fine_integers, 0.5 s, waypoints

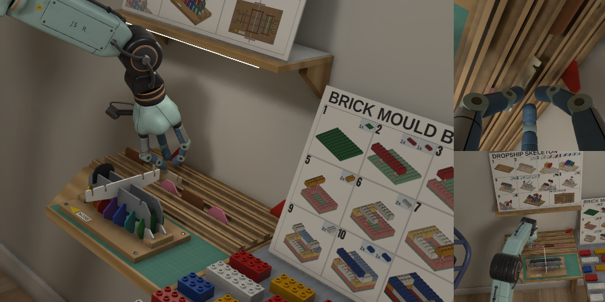R 605 143 819, 32 18 -93, 82 45 36, 15, tips 0 -16 146, 13 8 147, -13 8 147. Base. Camera 338 -958 1322, 31 87 -39, 95 -29 10
60518,14317,81886,14894,25091,4745,1549,0,-1578,14641,1349,824,14693,-1334,818,14688,0,0,0

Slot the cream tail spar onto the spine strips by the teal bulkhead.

60491,14426,79707,15184,25559,3783,1572,0,-1609,14652,1292,820,14611,-1279,819,14606,-12,11,0
